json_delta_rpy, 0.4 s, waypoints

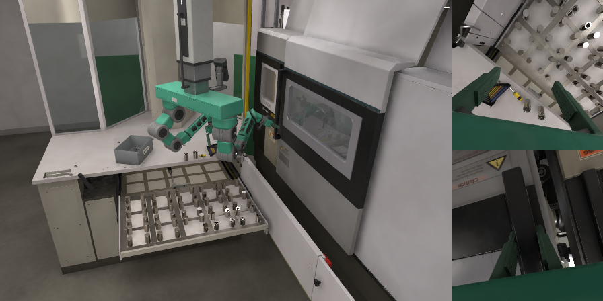R 708 -118 561, 77 -44 -47, 50 86 0, 32. L 343 203 453, 8 -9 -99, -100 4 -9, 104. Base. Camera -1248 -1454 1497, 65 62 -44, 70 -72 0

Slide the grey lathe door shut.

{"right": {"position": {"x": 24.1, "y": 39.3, "z": -3.9}, "rotation": {"roll": 0.1, "pitch": 0.3, "yaw": 0.3}, "grip": 0.00}, "left": {"position": {"x": 1.8, "y": 1.0, "z": 0.5}}}
